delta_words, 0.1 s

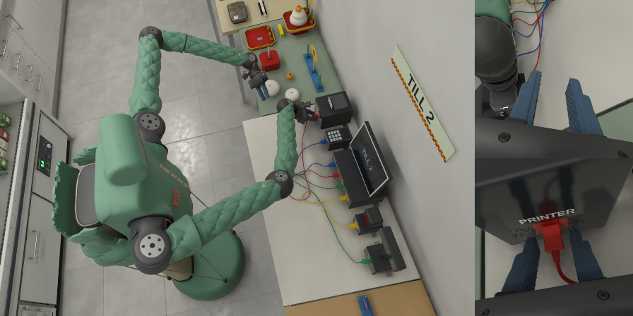R 178 1574 1031, 71 70 12, 18 -1 -98, 34. L -67 1461 1100, 34 47 -81, -59 78 21, 29. Base. Camera 2468, -13 88 45, 99 15 0

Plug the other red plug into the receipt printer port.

R left 7 up 8 near 1 L right 0 tipaway 0 B500500500
